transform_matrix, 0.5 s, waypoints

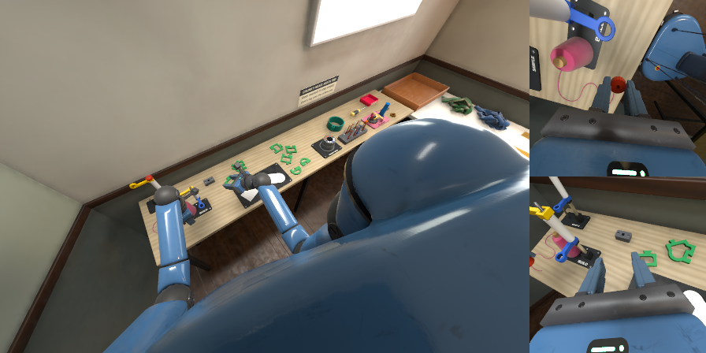R 573 -152 158, 71 41 -57, 50 -87 0, 47. L 512 83 133, 1 0 -100, -98 -19 -1, 27. Base. Camera 89 -39 895, 46 -31 -83, -56 -83 0
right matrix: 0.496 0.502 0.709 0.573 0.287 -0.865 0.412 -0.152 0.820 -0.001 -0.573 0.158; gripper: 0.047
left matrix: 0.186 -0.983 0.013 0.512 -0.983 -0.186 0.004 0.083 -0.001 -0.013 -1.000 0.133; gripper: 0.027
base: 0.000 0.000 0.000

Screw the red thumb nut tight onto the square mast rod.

right matrix: 0.496 0.501 0.709 0.573 0.287 -0.865 0.411 -0.152 0.819 -0.001 -0.573 0.158
left matrix: 0.716 -0.698 0.001 0.574 -0.698 -0.716 0.004 0.048 -0.002 -0.003 -1.000 0.218; gripper: 0.000
